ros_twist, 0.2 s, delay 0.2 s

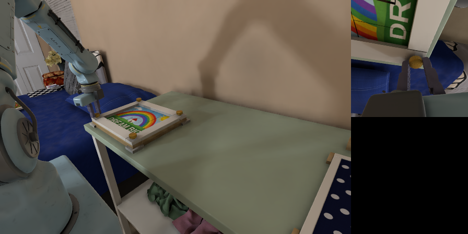R 369 386 54, 0 0 -100, -91 -40 0, 23. Base. Camera 106 -381 341, 60 67 -42, 71 -70 -10

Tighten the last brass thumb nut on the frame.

twist: {linear: {x: -0.006, y: -0.016, z: 0.001}, angular: {x: 0.00, y: 0.00, z: -1.85}}
gripper: {position: 0.019}
cmd_vel: {linear: {x: 0.000, y: 0.000}, angular: {z: 0.00}}
